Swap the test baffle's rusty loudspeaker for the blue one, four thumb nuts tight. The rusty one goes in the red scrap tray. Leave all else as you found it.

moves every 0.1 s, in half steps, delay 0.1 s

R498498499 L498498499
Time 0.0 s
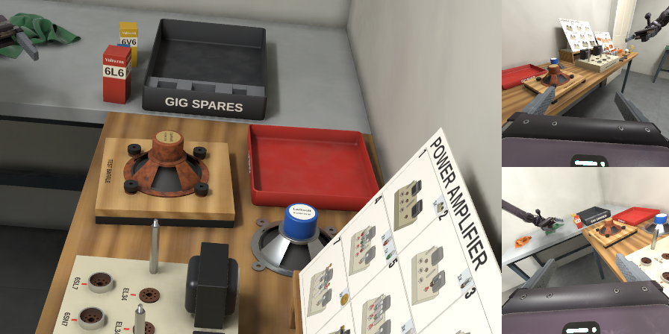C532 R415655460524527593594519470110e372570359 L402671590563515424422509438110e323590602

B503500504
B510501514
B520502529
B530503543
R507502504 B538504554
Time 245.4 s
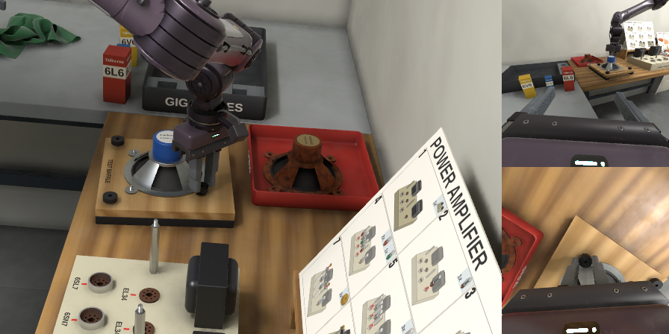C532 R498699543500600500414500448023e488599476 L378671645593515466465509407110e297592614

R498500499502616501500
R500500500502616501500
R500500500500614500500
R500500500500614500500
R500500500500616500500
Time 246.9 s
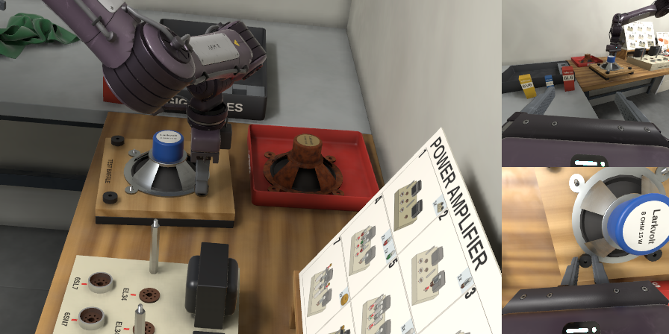C532 R498699543500600500493500600023e479610474 L378671645593515466465509407110e297592614

hold
R501500498
hold
R499498497500492500500
R498496496500450500500
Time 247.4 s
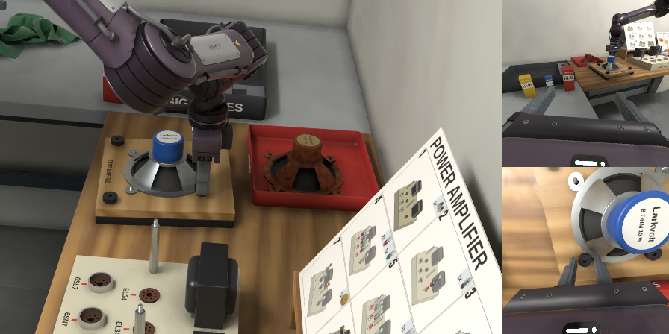C532 R498699543500600500491500600030e480610474 L378671645593515466465508407110e297592614

R499494497500408500500
R501496498502390501500
R499498497502386501500
R499498497500386500500
R499498497500386500500
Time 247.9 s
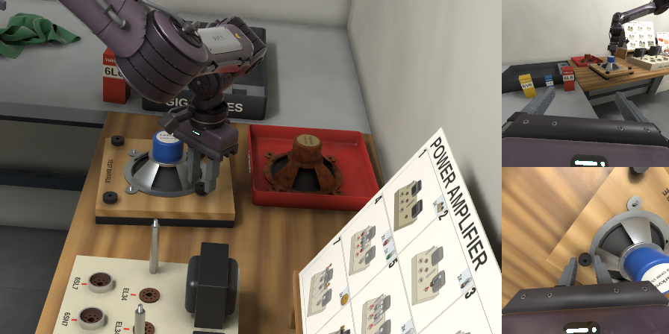C532 R498698543500600500412500547030e484605474 L378671645593515466465508407110e297592614

R499500497500386500500
R501500498500386500500
R501498498500386500500
R499498497502384501500e516476508
R499498497502384501500
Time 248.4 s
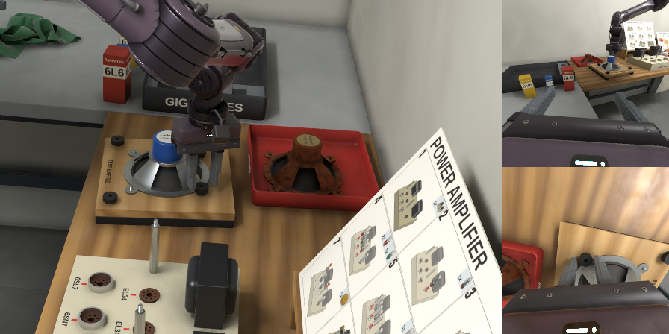C532 R498699543500600500418499443030e488599476 L378671645593515466465508407110e297592614

R499498497500386500500
R498500499500386500500
R499500497500386500500
R499498497502386501500
R498498499502384501500
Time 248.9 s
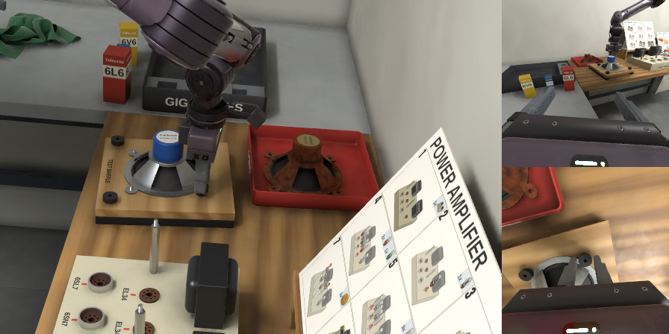C532 R498699543499600500512500401030e491595478 L378671645593515466465508407110e297592614

R499500497501386498500
R501500498500386500500
R501498498500386500500
R499498497502386501500
R499500497502384501500e510478514
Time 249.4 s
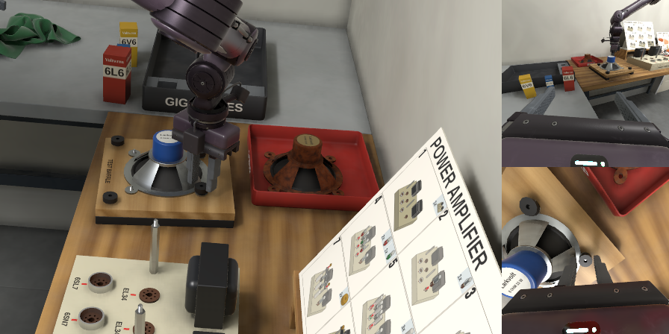C532 R498699543500600500593500464030e493590480 L378671645593515466465508407110e297592614

R499502497500384500500
R499502497500386500500
R499502497500394500500
R500500500500434500500
R498498499500478500500
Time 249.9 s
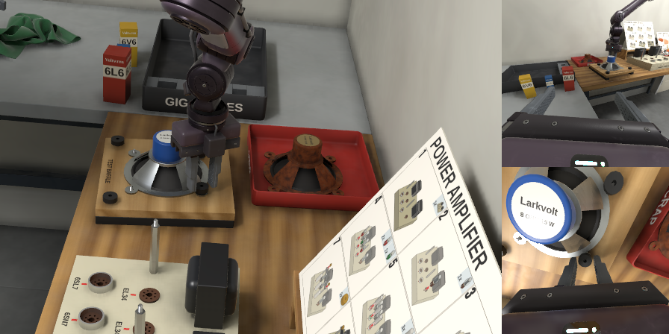C532 R498699543500600500584500555030e495586483 L378671645593515466465508407110e297592614

hold
hold
R499500497502500501486
R500500496
R500500496500500500500
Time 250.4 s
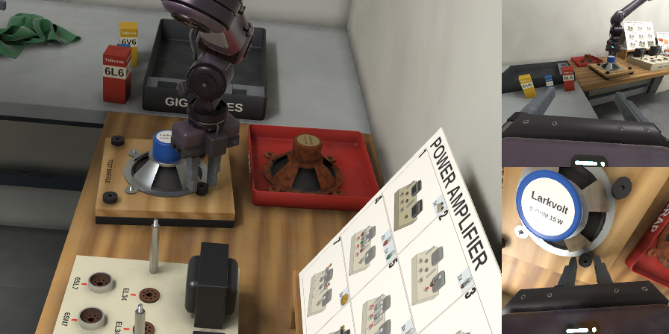C532 R498699543500600500583500556030e495586483 L378671645593515466465508407110e297592614

hold
hold
hold
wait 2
R499498497500508500500
R499498497500548500500
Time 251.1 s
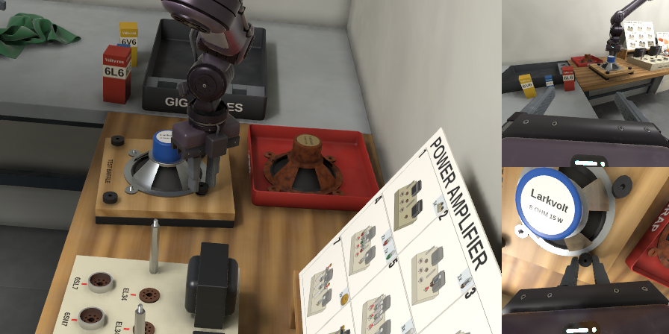C532 R498699543500600500583500555025e495586483 L378671645593515466465508407110e297592614

R499500497500590500500
R499500497500608500500
R499498497500612500500
R499498497500614500500
R499500497500612500500
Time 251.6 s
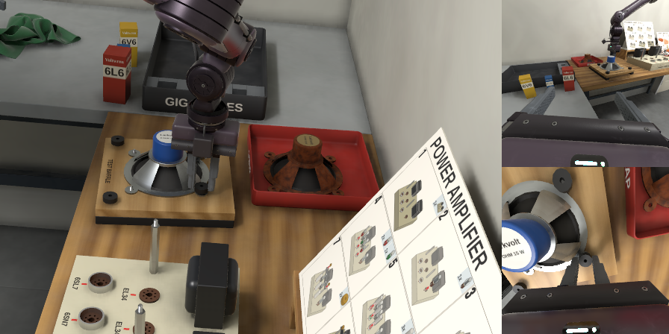C532 R498699543500600500596500471025e493591480 L378671645593515466465508407110e297592614

R499498497500612500500
R501498498500612500500
R501498498500614500500
R501498498498614499500e492514497
R502498497498612499500
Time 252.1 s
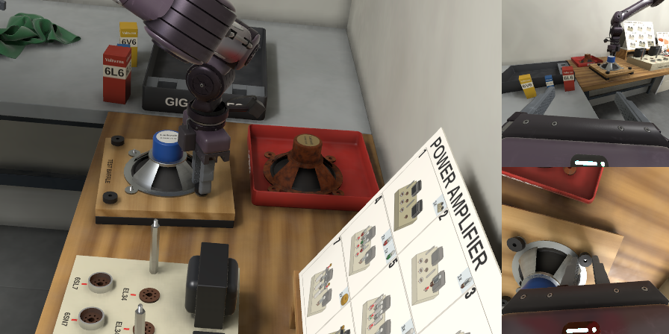C532 R498699543499600500520500402025e490595477 L378671645593515466465508407110e297592614

R500500496498612499500
R500498496498612499500
R500498496498612499500
R500498496500614500500
R500498496500612500500
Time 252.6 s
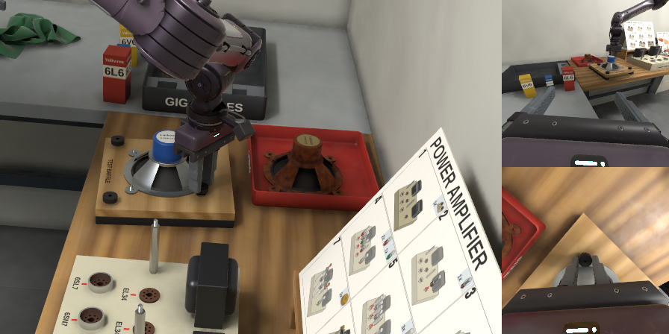C532 R498699543500600500424500435024e487600475 L378671645593515466465508407110e297592614

R500498496500612500500e492514502
R500498496500614500500
R499498494500612500500
R499498494500612500500
R499498494499612502500
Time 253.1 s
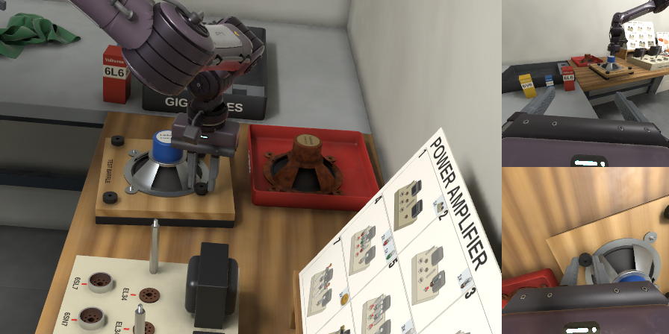C532 R498699543500600500407500536024e484605474 L378671645593515466465508407110e297592614

R499498494499604502500
R498498496500566500500
R498500496500524500500
hold
hold
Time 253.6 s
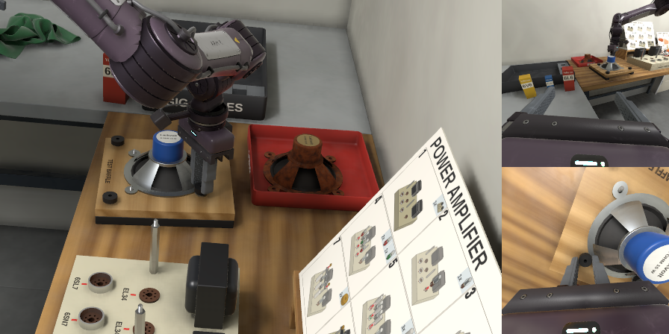C532 R498699543500600500444500583025e481608474 L378671645593515466465508407110e297592614

R498500496500502500510
R498500496500500500506
hold
hold
R497496501499488502500
R500490500499466502500
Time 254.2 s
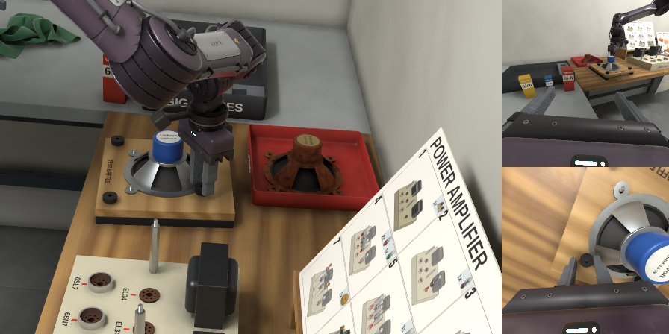C532 R498699543500600500443500582031e482607474 L378671644593515466465509407110e297592614

R500482500502438501500
R499476497500410500500
R494476494500394500500
R487482487500390500500
R480486480500390500500
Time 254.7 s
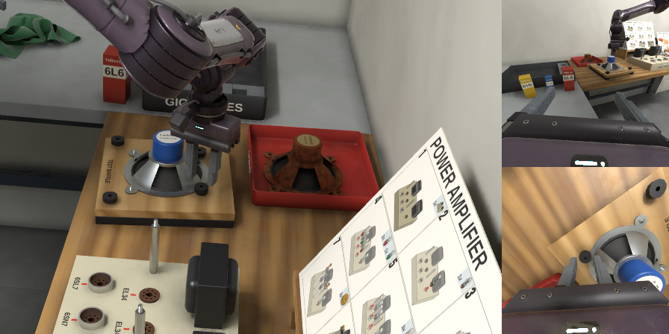C532 R497694543500600500402500521031e485602472 L378671645593515466465508407110e297592614

R473490476502390501500
R469494473502390501500
R471496472500390500500e511474483
R472494473500390500500
R471494472500390500500
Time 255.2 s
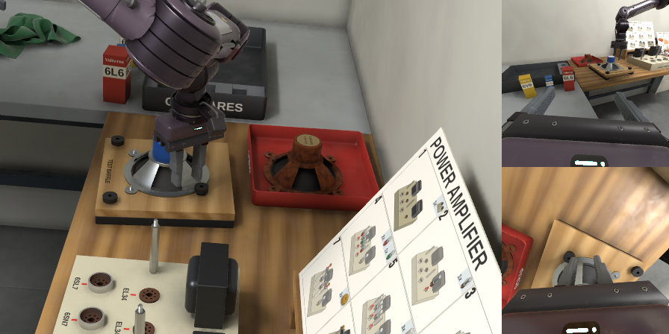C532 R490692536500600500433500426031e488595466 L378671645593515466465509407110e297592614

R469494473500390500500
R467496477500390500500
R467498484500390500500
R465500492500390500500
R462500497502390501500
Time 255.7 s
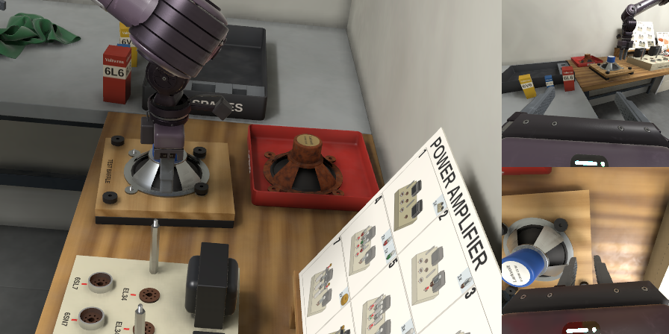C532 R481692531500600500531500405031e489591463 L378671644593515466465509407110e297592614

R461502499500390500500
R462502500500390500500
R461502501499388502500
R462502500500390500500
R460502500502390501500e506498520
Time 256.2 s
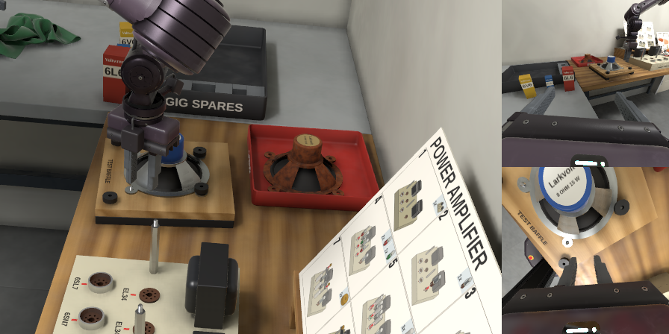C532 R471692531500600500598500481031e490592466 L378671645593515466465508407110e297592614

R460502500500390500500
R462502500500390500500
R466502497500402500500
R472502499502424501500
R484500499500452500500
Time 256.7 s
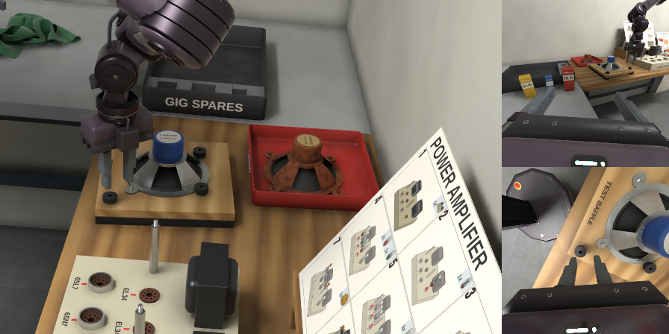C532 R460693531500600500571500570031e491592470 L378671645593515466465508407110e297592614

R495500497500480500500
hold
hold
hold
R501506498500500500500
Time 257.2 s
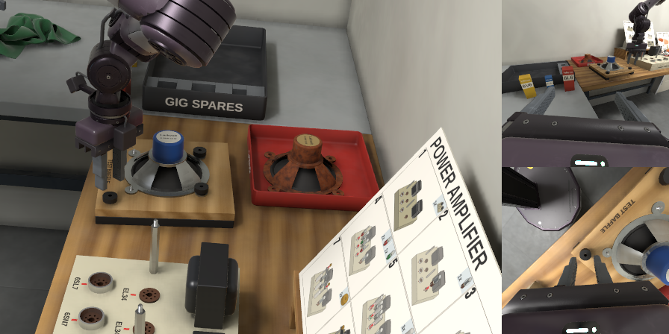C532 R459693531500600500560500580031e491592471 L378671645593515466465508407110e297592614

R501514498
R499524497500498500500
R499530497500496500500
R499526497
R499518497500498500500
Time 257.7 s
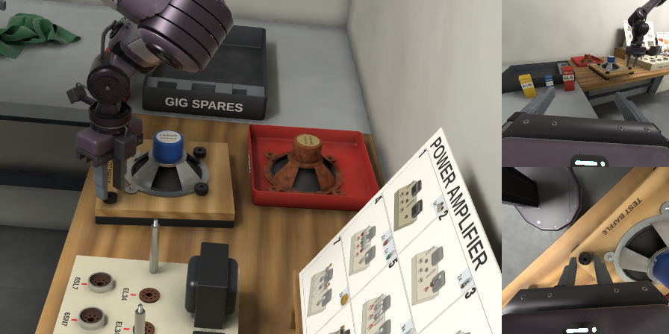C532 R459699532500600500558500581031e490594472 L378671645593515466465508407110e297592614

R499508497
hold
R501500498
hold
R499500497500500500486
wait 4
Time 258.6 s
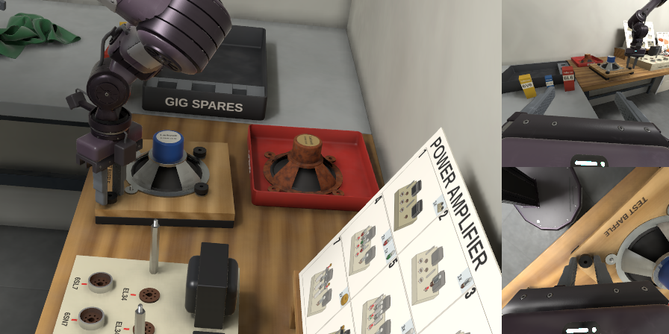C532 R459701531500600499558500582028e490595473 L378671645593515466465508407110e297592614

R501498498
hold
R501492498
R501484498
R509480508
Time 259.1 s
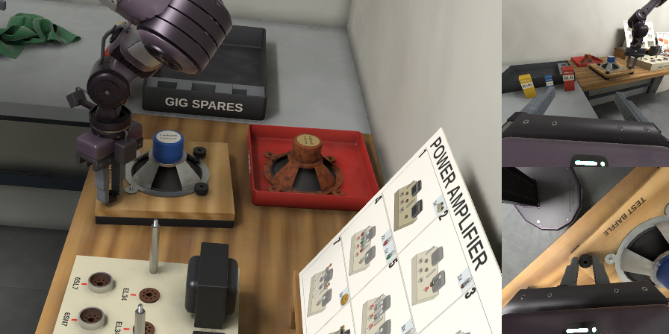C532 R459699532500600499558500582025e490594472 L378671645593515466465508407110e297592614

R519480519
R529490533
R534498540
R527502529
R515502514
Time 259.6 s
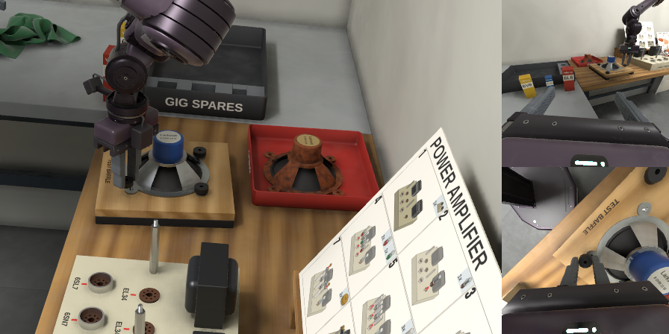C532 R466697540500600499558501582025e491594478 L378671645593515466465508407110e297592614

R507502504
R501500498
hold
hold
R499502497
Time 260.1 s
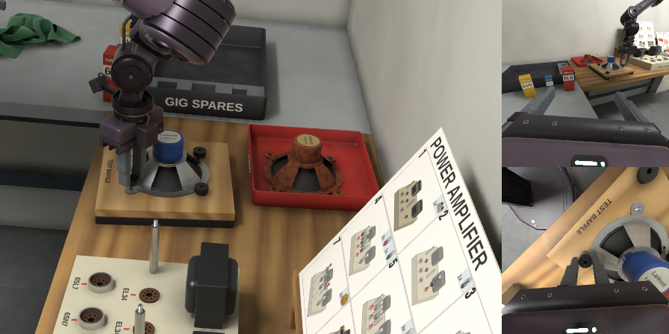C532 R467697541500600499558500582025e491594478 L378671645593515466465509407110e297592614

R499506497
R499510497
R499510497502508501500
R499506497502548501500
R499502497500592500500
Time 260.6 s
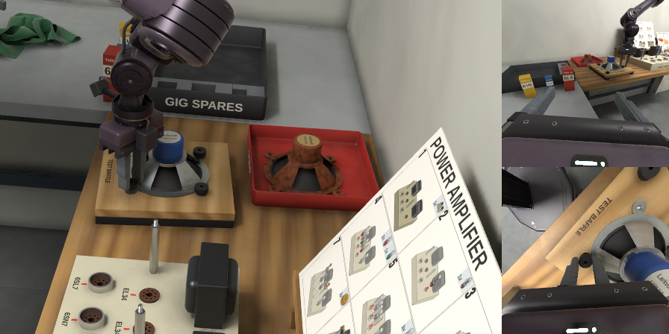C532 R467699541500600500570501572025e490595478 L378671645593515466465509407110e297592614

R499502497500612500500
R499502497500616500500
R499502497500616500500
R499502497500616500500
R499502497500616500500
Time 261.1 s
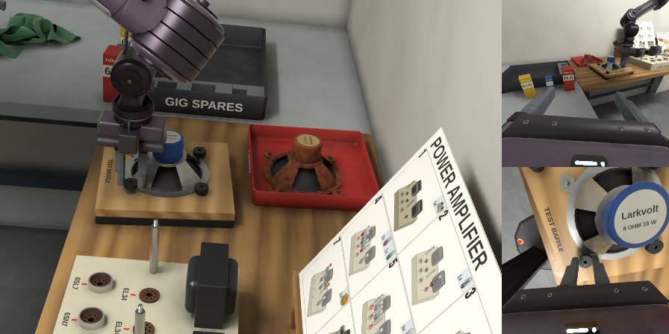C532 R467699541499600500596500473025e487600474 L378671645593515466465508407110e297592614

R499502497500614500500
R499502497498616499500
R499502497498616499500
R499502497500616500500
R499500497500616500500
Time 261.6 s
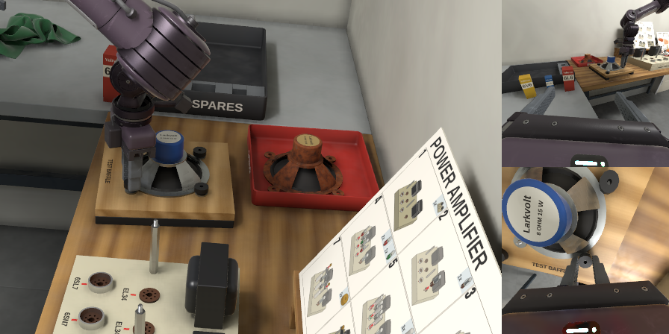C532 R467699541500600500521500402025e483605471 L378671645593515466465508407110e297592614

R499500497498616499500
R499500497500616500500
R499500497500616500500e487514499
R499500497500614500500
R499500497500614500500
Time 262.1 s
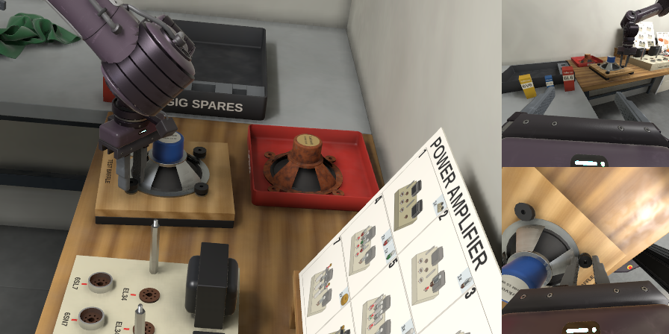C532 R467699541500600500423500437025e479609469 L378671645593515466465508407110e297592614

R499500497500614500500
R499500497500614500500
R499500497500616500500
R499500497500616500500
R499500497500614500500
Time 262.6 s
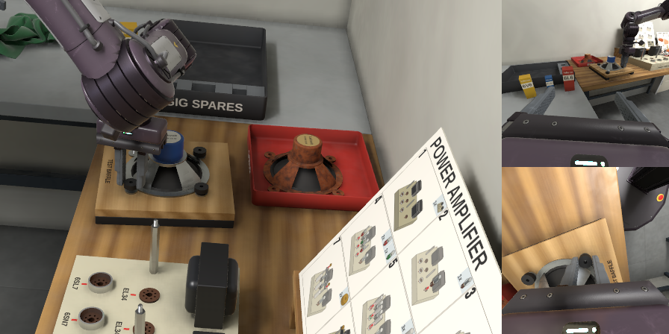C532 R467699541500600500408500540025e472615467 L378671645593515466465508407110e297592614

R499500497500614500500
R499500497500606500500
R499500497500566500500
R499500497500524500500
hold
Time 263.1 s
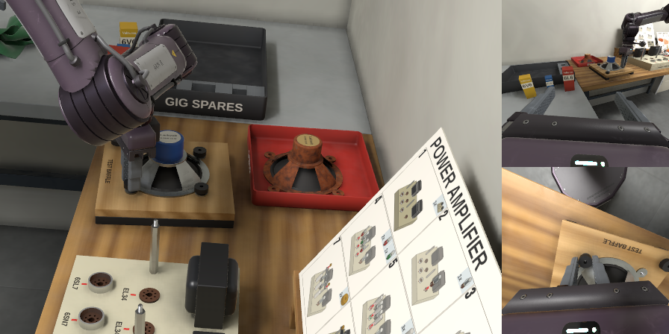C532 R467699541500600500458500591025e467619466 L378671645593515466465508407110e297592614

hold
R499500497500498500510
R499500497500498500506
hold
hold
hold
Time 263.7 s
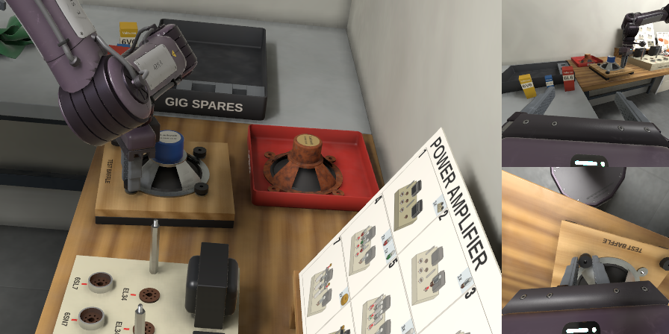C532 R467699541500600500458500591033e467619466 L378671645593515466465508407110e297592614

hold
R501498498500492500500
R501496498500452500500
R501494498500410500500
R501496498500390500500
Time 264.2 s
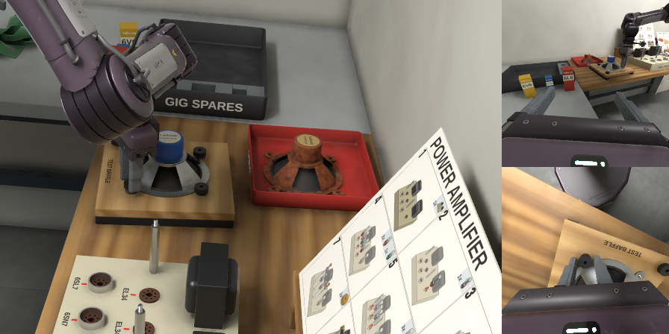C532 R467699541500600500436500577031e470617467 L378671645593515466465508407110e297592614

R500498496500386500500
R499498497502386501500
R499498497502386501500
R499500497500386500500
R501500498500384500500
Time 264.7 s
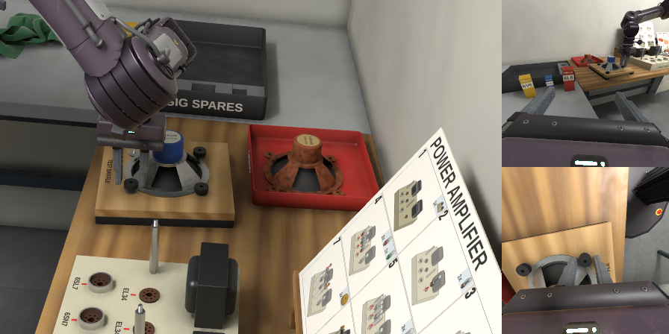C532 R467698541500600500402500480031e476611468 L378671645593515466465509407110e297592614

R501498498500384500500
R501498498500386500500
R499500497502386501500
R499500497502386501500
R499498497500386500500
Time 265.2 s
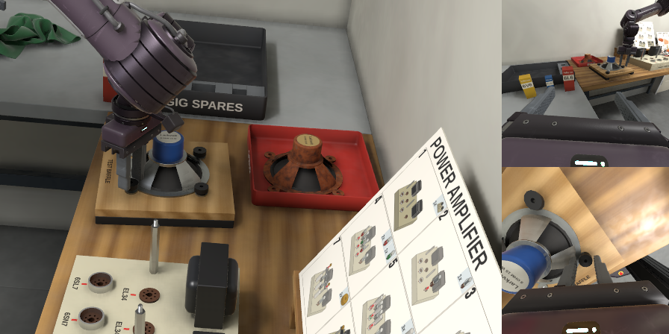C532 R467699541500600500473500404031e482606471 L378671645593515466465508407110e297592614

R499498497500386500500
R501500498500386500500
R501500498502386501500
R499500497502386501500
R500498496500384500500
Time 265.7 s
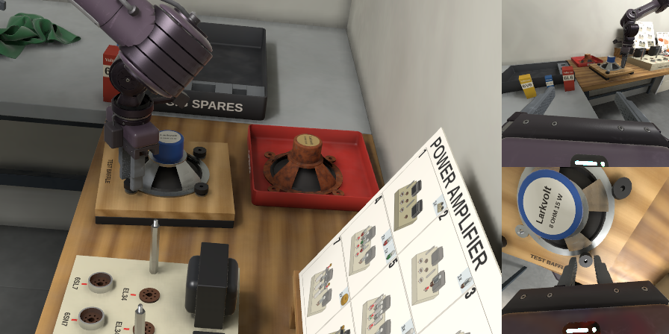C532 R467699541500600500572500431031e486602473 L378671645593515466465508407110e297592614

R500498496500384500500
R501500498500386500500
R498500499500386500500
R498500499502386501500
R499500497502386501500
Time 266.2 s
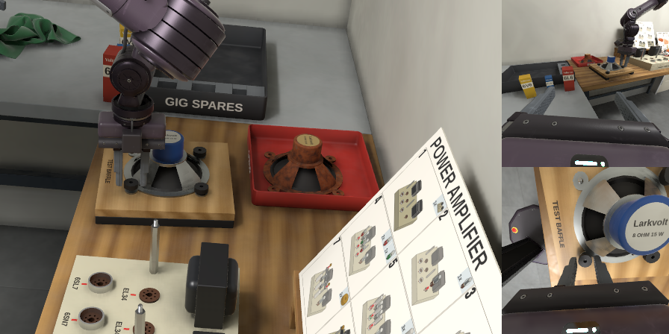C532 R467699541500600500594500533031e489597476 L378671645593515466465508407110e297592614

R500500496500394500500
R499500497500434500500
R500500500500476500500
hold
hold
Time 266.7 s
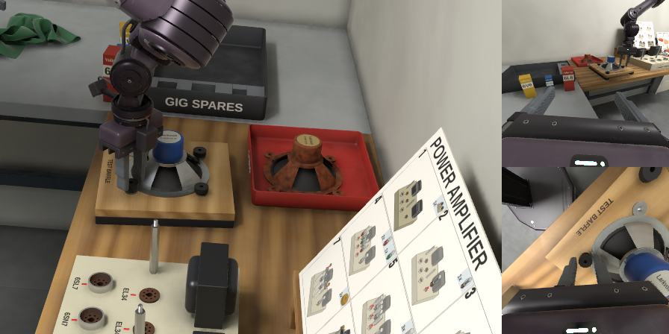C532 R467699541500600500557500582031e490595478 L378671645593515466465508407110e297592614

R500500496500500500486
hold
hold
R499498497
hold
hold
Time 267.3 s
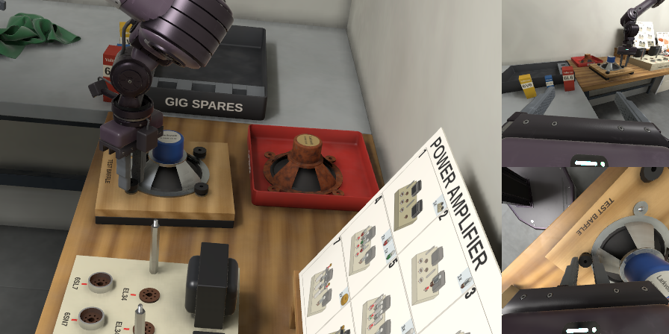C532 R467699541500600500557500582024e490595478 L378671645593515466465508407110e297592614

hold
R499498497502500501492
R499498497502508501500
R499498497500550500500
R499498497500592500500
R499498497500610500500
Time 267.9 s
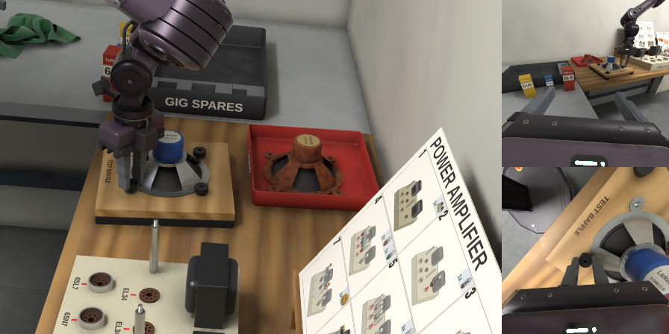C532 R467699541500600500570500572023e490596477 L378671645593515466465508407110e297592614

R499498497500614500500
R499498497500614500500
R499498497500616500500
R499498497500616500500
R499498497500614500500e492512497
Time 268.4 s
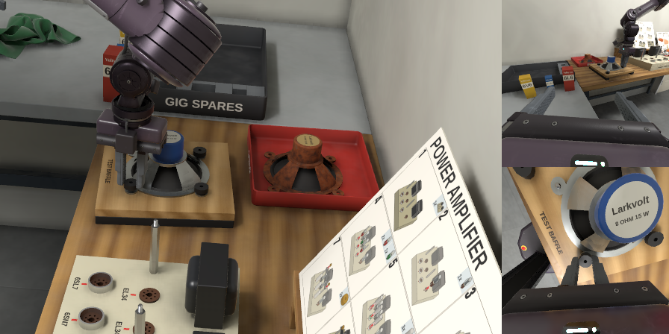C532 R467699541500600500593500462023e486602473 L378671645593515466465508407110e297592614

R499498497500614500500
R499498497500616500500
R499498497500616500500
R499498497500614500500
R499498497500614500500
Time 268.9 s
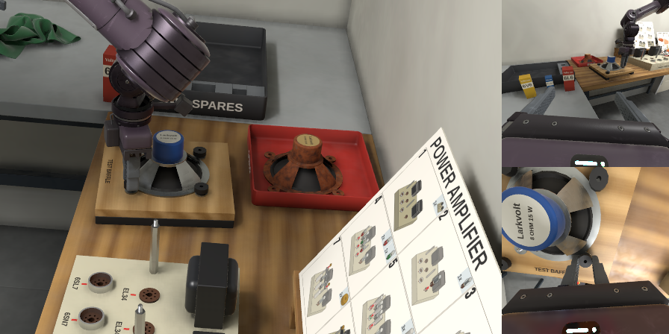C532 R467699541500600500510500400023e482606471 L378671645593515466465508407110e297592614

R499498497500614500500
R499498497500614500500
R499498497500614500500
R499498497500616500500
R499498497500616500500
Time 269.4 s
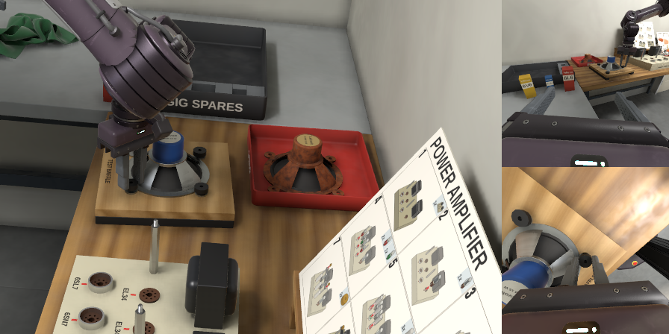C532 R467699541500600500416500445023e477611468 L378671645593515466465508407110e297592614

R499498497500614500500
R499498497500614500500
R499498497500614500500
R499498497500614500500
R499498497500614500500
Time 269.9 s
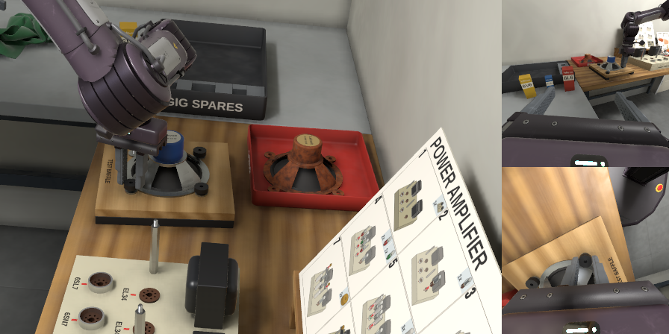C532 R467699541500600500413500549023e471616467 L378671645593515466465508407110e297592614

R499498497500608500500
R499498497500566500500
R499498497500524500500
hold
hold
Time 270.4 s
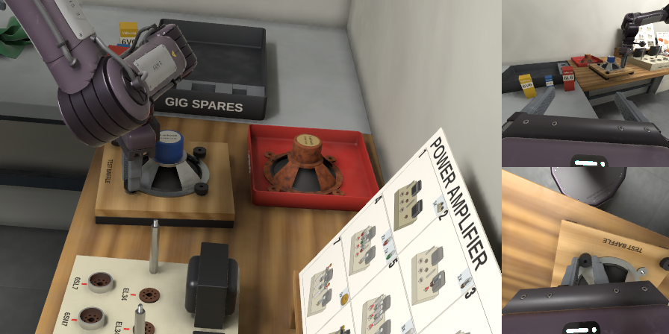C532 R467699541500600500458500591023e467619466 L378671645593515466465508407110e297592614

R499498497500498500510
R499498497500498500507
hold
hold
hold
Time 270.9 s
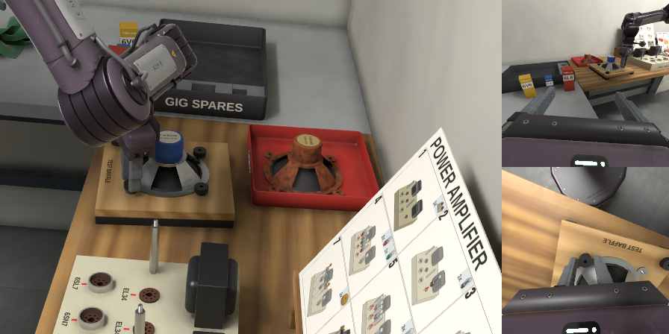C532 R467699541500600500458500591033e467619466 L378671645593515466465508407110e297592614

R499500497
R499500497500492500500
R499498497500452500500
R501496498500410500500
R501496498502390501500
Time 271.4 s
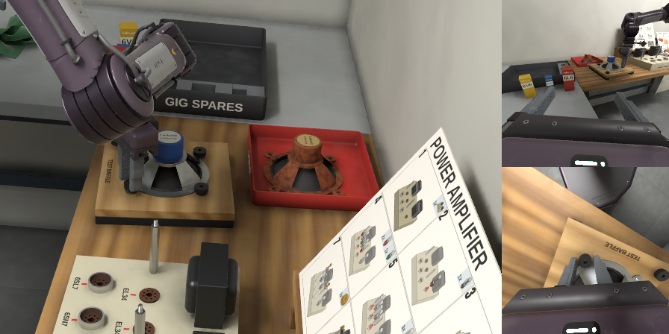C532 R467699541500600500429500570030e469617467 L378671645593515466465508407110e297592614

R500498496499386502500
R500498496500386500500
R501498498500386500500
R499500497500384500500
R501500498502386501500
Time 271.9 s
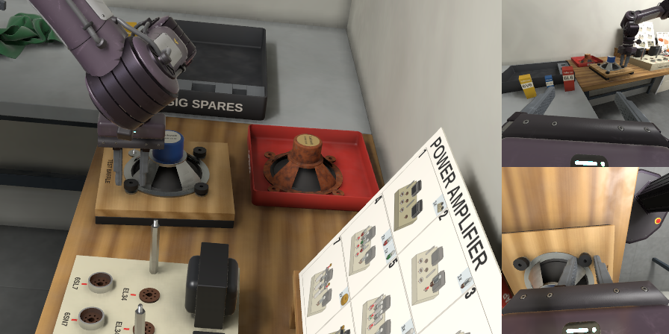C532 R467699541500600499405500469030e476612469 L378671645593515466465508407110e297592614

R499498497502386501500
R499498497500386500500
R499500497500386500500
R501500498500386500500
R501498498500384500500
